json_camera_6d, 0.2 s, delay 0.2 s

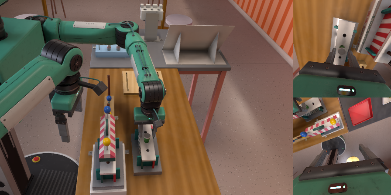R -207 69 734, -7 77 64, -8 63 -77, 110. L 2 141 1025, -7 77 63, -99 1 -13, 41. Base. Camera 890, 7 -77 -63
{"right": {"position": [-0.207, 0.069, 0.734], "rotation": [0.995, 0.103, -0.016, -0.078, 0.631, -0.772], "gripper": 0.110}, "left": {"position": [0.002, 0.141, 1.025], "rotation": [0.109, 0.638, -0.762, -0.991, 0.014, -0.130], "gripper": 0.041}, "base": [0.000, 0.000, 0.000]}

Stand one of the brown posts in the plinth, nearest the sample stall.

{"right": {"position": [-0.207, 0.068, 0.734], "rotation": [0.995, 0.103, -0.017, -0.078, 0.630, -0.772], "gripper": 0.110}, "left": {"position": [-0.026, 0.069, 0.995], "rotation": [0.109, 0.639, -0.762, -0.991, 0.014, -0.130], "gripper": 0.038}, "base": [0.000, 0.000, 0.000]}
